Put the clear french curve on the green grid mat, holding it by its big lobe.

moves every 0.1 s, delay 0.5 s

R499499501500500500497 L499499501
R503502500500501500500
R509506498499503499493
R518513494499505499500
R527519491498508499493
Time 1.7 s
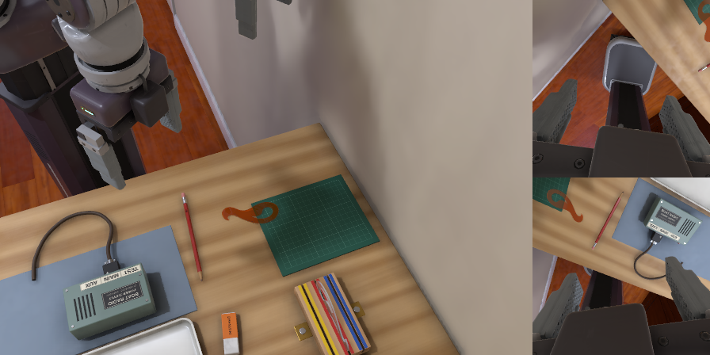C555 R463616342500600499446500416094e430503365 L500621414500600500446500416094e477502439

R534523489498510498500
R538526488497511497492
R539527488497511497500
R539527488497511497493
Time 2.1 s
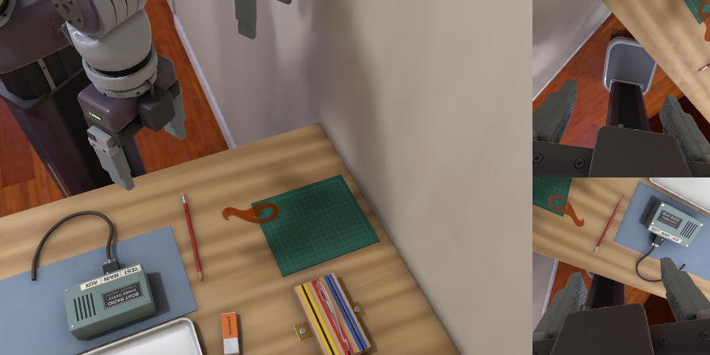C555 R466618341501600499443499418084e432504364 L500621414500600500446500416094e477502439

R539526488497511497500
R540527487497511497492
R540527487497511497500
R540527487497511497492
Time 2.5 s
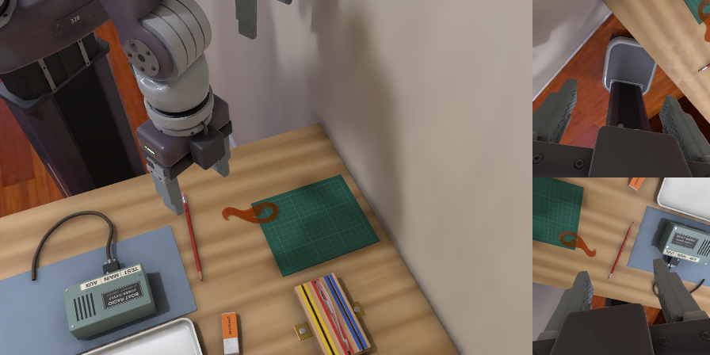C555 R479627336502600496433499426069e444514359 L500621414500600501446500416094e477502439

R540527486496511497500
R539528487496512496495
R535529488497511496500
R529530489497510497500
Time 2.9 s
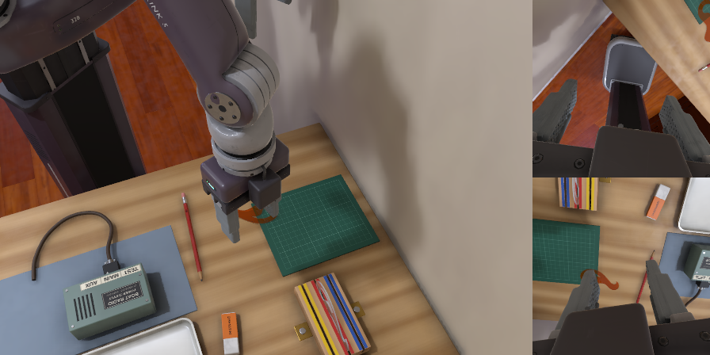C555 R496638331503600492422498437054e457528355 L500621414500600500446500416094e477502439

R519528491497508497500
R509523494498505498500
R502514497499502498500
hold
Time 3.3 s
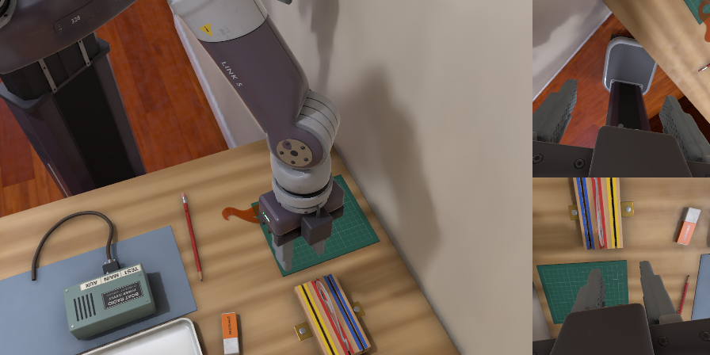C555 R514651325505599488412498452041e467545353 L500621414500600500446500416094e477502439

hold
hold
hold
hold
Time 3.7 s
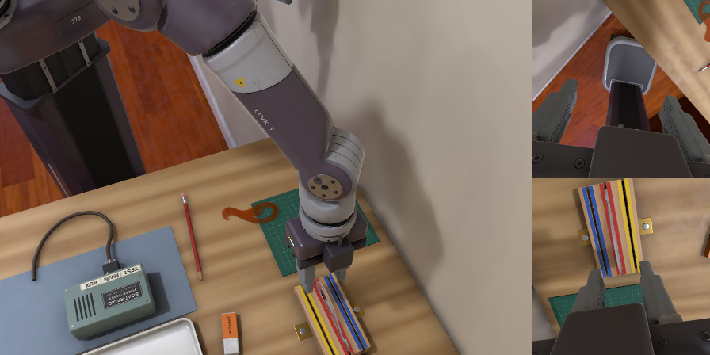C555 R523663321505599484407499463041e472561352 L500621414500600500446500416094e477502439

hold
R499498501
hold
hold
R499500500500500500490
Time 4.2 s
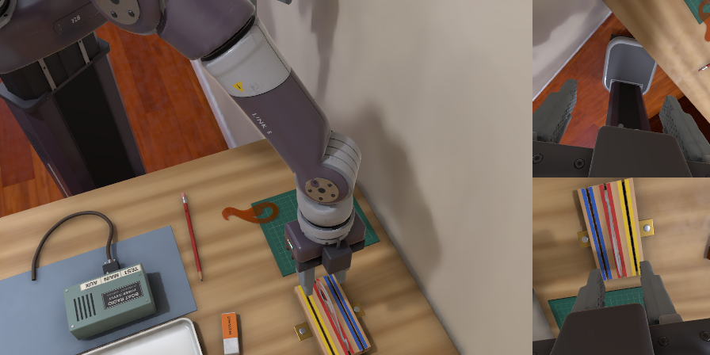C555 R523664321506598484407500463041e472562352 L500621414499600501446500416094e477502439

R500505499
R502512498500501500491
R502517497
R502518497500500500496
R501516497
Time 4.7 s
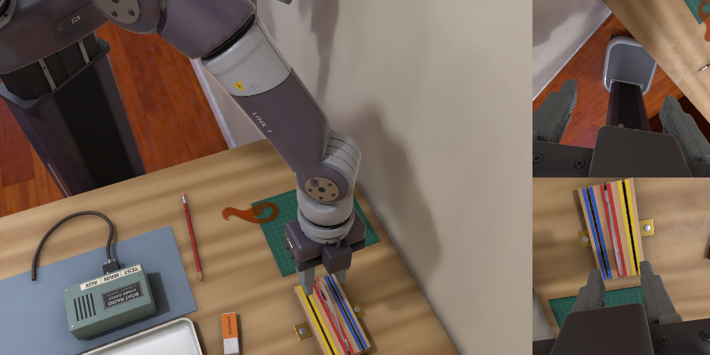C555 R523664321507598484407500463041e472562352 L500621414499600501446500416094e477502439

R500513498
hold
R499501501
hold
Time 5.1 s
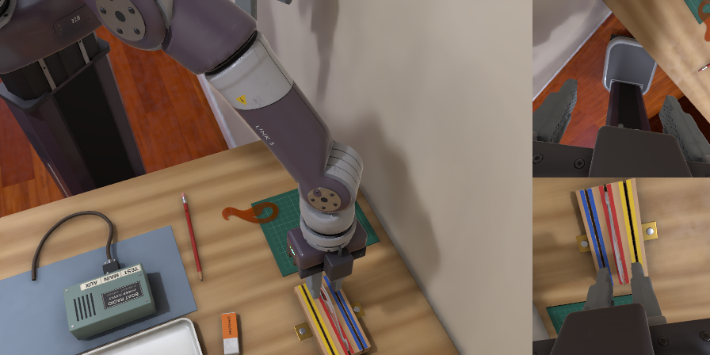C555 R524668320506599484407500463024e472568352 L500621414500600500446500416094e477502439

R499499501500500500480
hold
hold
hold
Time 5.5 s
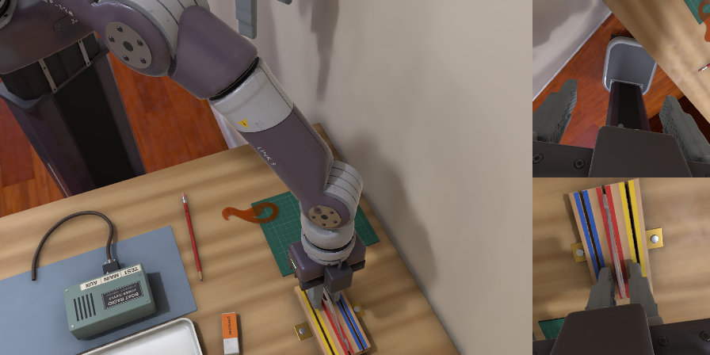C555 R524674319506599484407499463020e472574351 L500621414500600501446500416094e477502439

hold
hold
hold
R499494500
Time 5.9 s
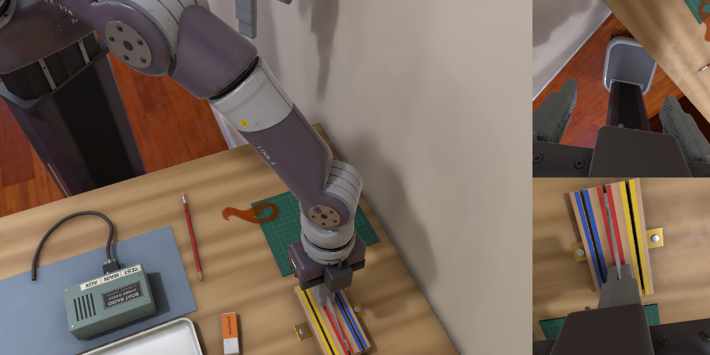C555 R524674319506599484407500463002e473574351 L500621414499600500446500416094e477502439

R499489500
R499484500
R499483500
R499484501
R499486501
R499492501
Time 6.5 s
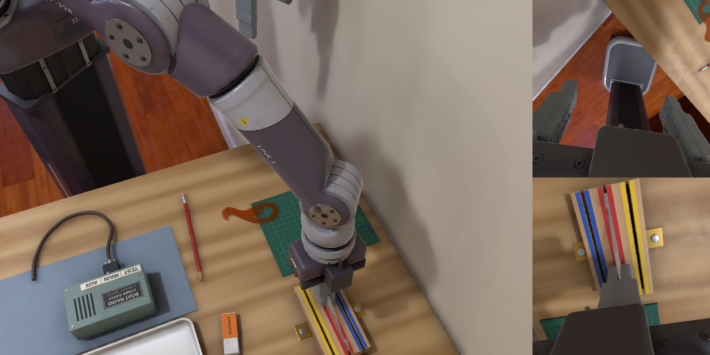C555 R525673319506599484407500463002e473574351 L500621414499600501446500416094e477502439

hold
hold
R498498508501500497500
R498497518502500492500
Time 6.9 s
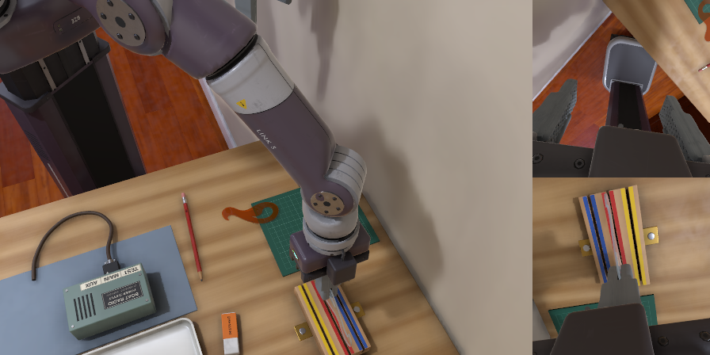C555 R525667319506599484407500463002e472568351 L500621414499600501446500416094e477502439

R499496529504500488500
R499495536507499485500
R498496537507499485500
R497498535506500485500
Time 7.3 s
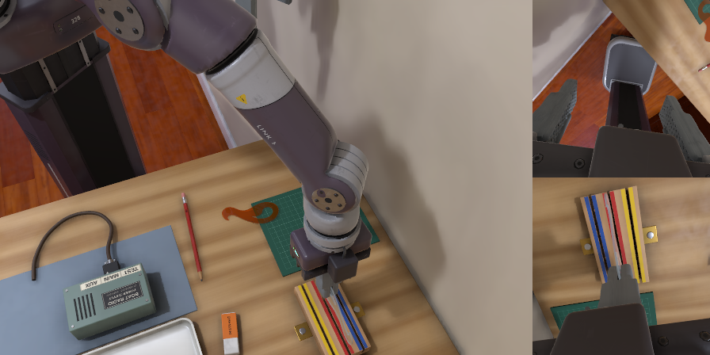C555 R525665319506599484407500463002e472566351 L500621414499600501446500416094e477502439

R497500534506500485500
R498501534506500485500
R497503537507499484500
R497505540507499483500e456532524 Le500500499
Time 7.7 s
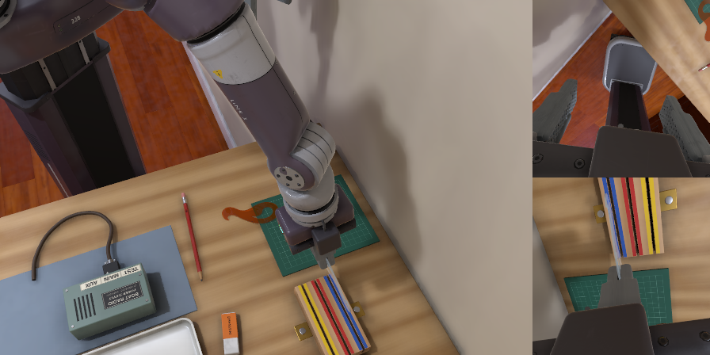C555 R524664330522597490409517463002e470557354 L500621414499600501446500416094e477502439

R497507538507498484500e469527519 Le501500498
R498511530506499486500e486519510
R500513523505499487500e498515504
R500516513503499490500e501518500 Le500501500
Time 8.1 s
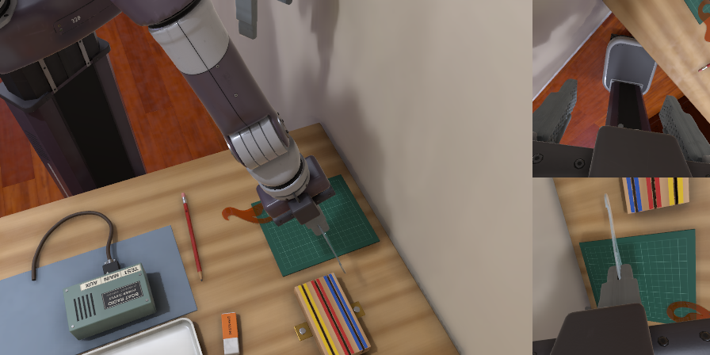C555 R524665347545589499416542466002e460558361 L500621414499600501446500416094e477502439

R500517505502500493500e502519498 Le500500499
R499515501e503516497 Le501499498
R499511500e505510497
R499506500e504505498
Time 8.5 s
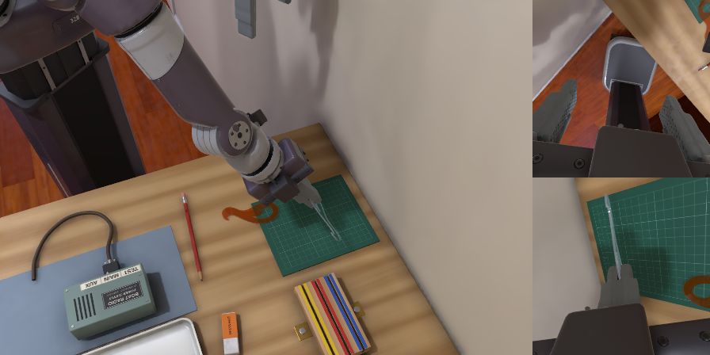C555 R522669361562578508427561469002e447568369 L500621414499600500446500416094e477502439

Re502502499
hold
hold
R500500501500500500511
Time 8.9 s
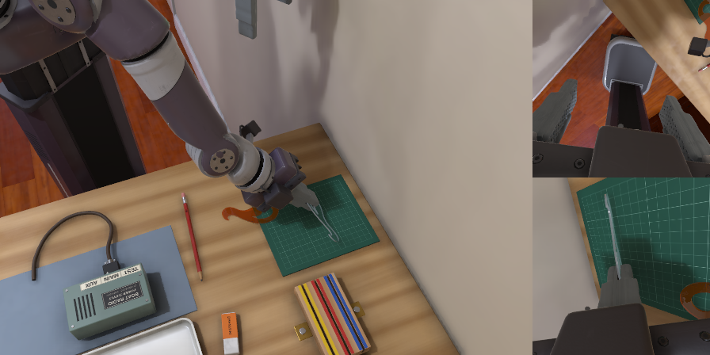C555 R523676363568573510432567471002e448575369 L500621414500600500446500416094e477502438

hold
hold
hold
R498498500
R494499498
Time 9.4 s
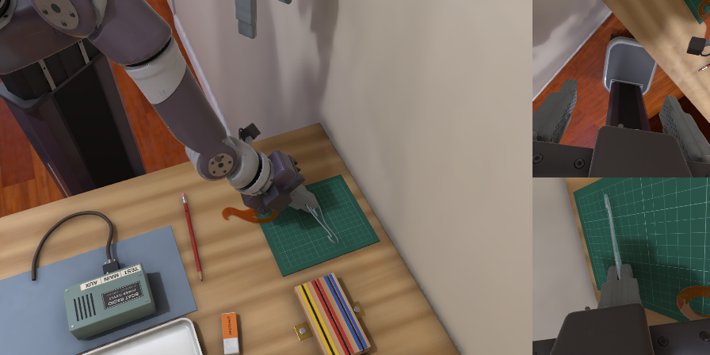C555 R523677363568572510433568471002e449577368 L500621414500600500446500416094e477502439

R491499497
R490499497e498497495
R489498497e501494494 Le500500499
R488495496e500491493
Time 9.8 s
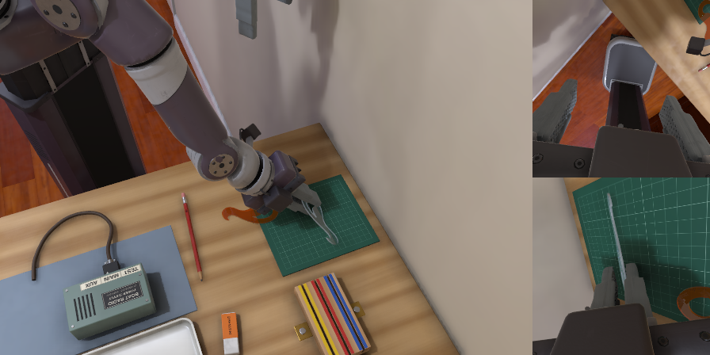C555 R523677363568572510433568471013e449577368 L500621414499600501446500416094e477502439

R488488495e500484493 Le498501501
R489474496e501470493 Le498501503
R489463497e500459494 Le498502503
R491454498e500452495 Le500500501
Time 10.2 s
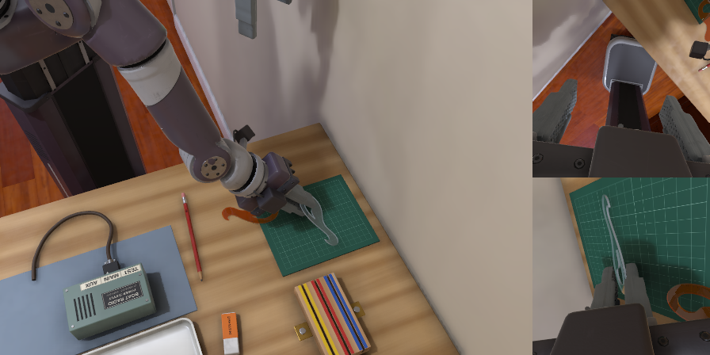C555 R520677362568572510433568471013e448576368 L500621414499600500446500416094e477502438

R492456499501499500540
R494465499501499500540
R496478499500500500540
R499490500500500500540
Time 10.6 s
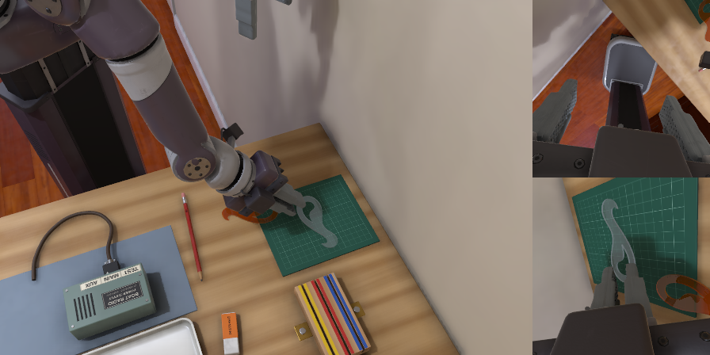C555 R515672360568572510433568471013e448568365 L500621414499600501446500416094e477502439

R499497501500500500540
hold
hold
hold
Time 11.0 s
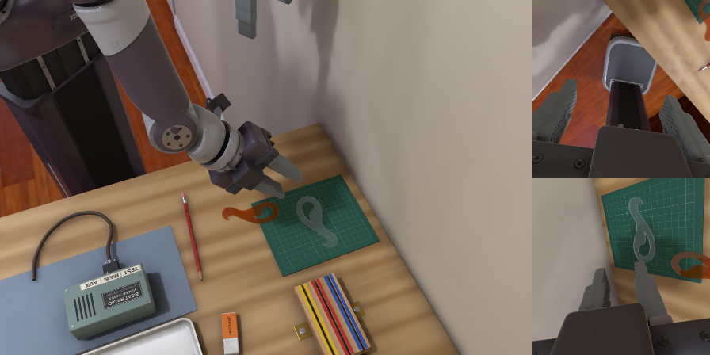C555 R512656359569572511433568471030e446550364 L500621414499600501446500416094e477502439

hold
hold
hold
hold
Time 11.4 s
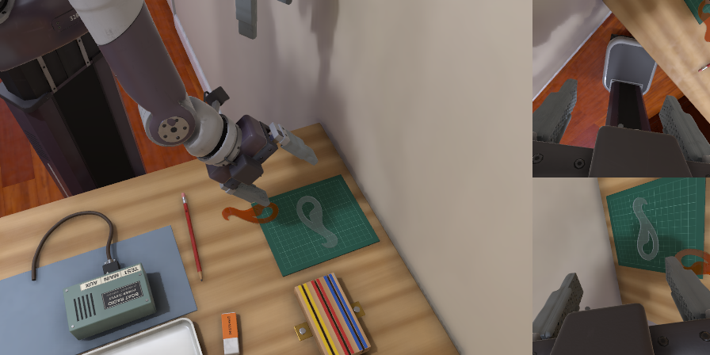C555 R511652359569572510433568471094e445548364 L500621414499600501446500416094e477502439

hold
hold
hold
hold
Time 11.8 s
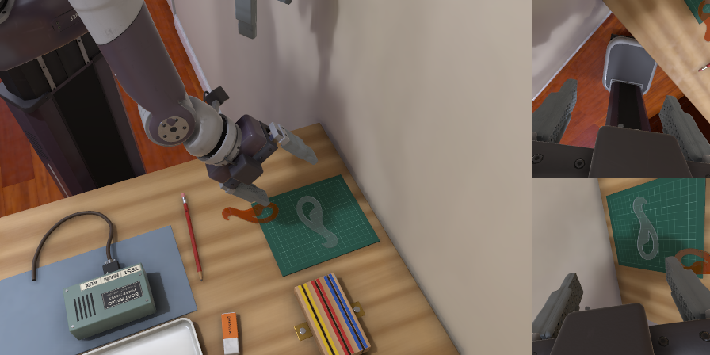C555 R511652359569572510433568471094e445548364 L500621414500600501446500416094e477502439

hold
hold
hold
hold
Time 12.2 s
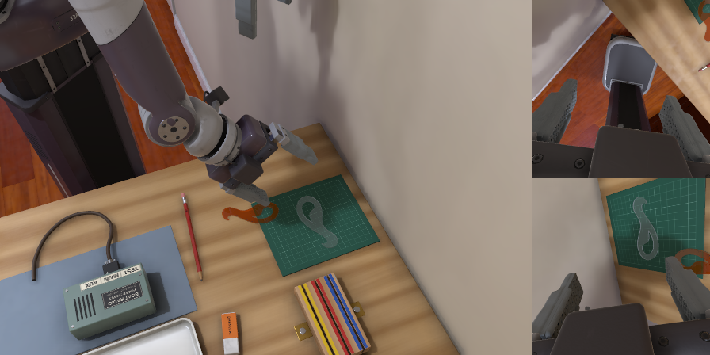C555 R511652359569572510433568471094e445548364 L500621414499600501446500416094e477502439

done
